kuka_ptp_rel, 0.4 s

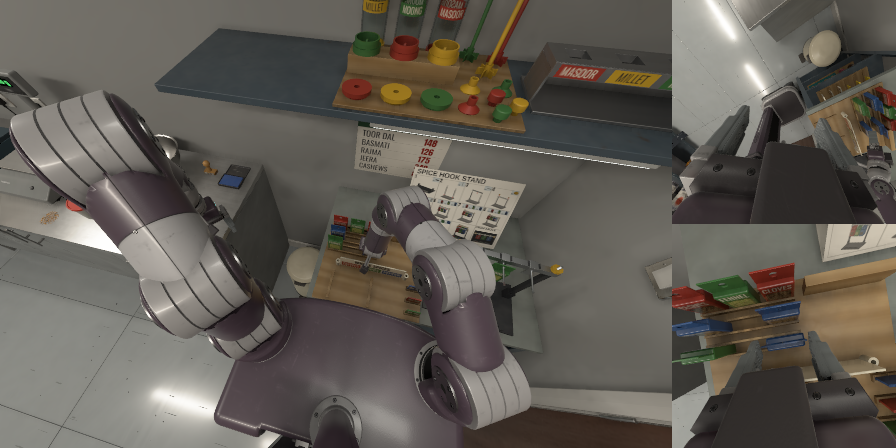R joints -29 61 33 81 35 -24 -7, 476 -17 116, 47 0 -88, 0 -100 0, 67. L joints 50 1 31 113 0 34 -1, 254 423 391, 0 1 -100, 76 -65 0, 94. Torso joints 973. Base. Camera 9 19 984, 52 12 -85, 24 -97 0

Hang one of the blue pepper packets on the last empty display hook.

R: PTP_REL {A1 0.08, A2 6.33, A3 -0.36, A4 -5.40, A5 -0.81, A6 -0.49, A7 0.79}
L: PTP_REL {A1 0.06, A2 -0.04, A3 0.01, A4 0.05, A5 0.02, A6 -0.03, A7 -0.08}
